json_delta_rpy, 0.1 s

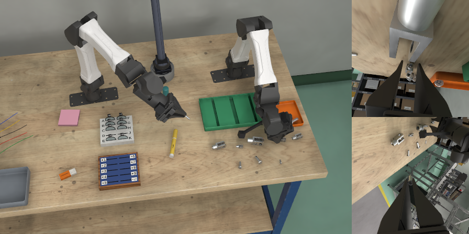R 364 13 181, 41 68 -61, -16 71 68, 8. L 427 357 14, 15 56 -81, -97 25 0, 26. Camera 1292 -172 1394, -60 10 -79, 20 98 -2

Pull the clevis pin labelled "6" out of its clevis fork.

{"right": {"position": {"x": 0.0, "y": -0.2, "z": -0.9}, "rotation": {"roll": -0.2, "pitch": -1.2, "yaw": 0.5}, "grip": 0.00}}
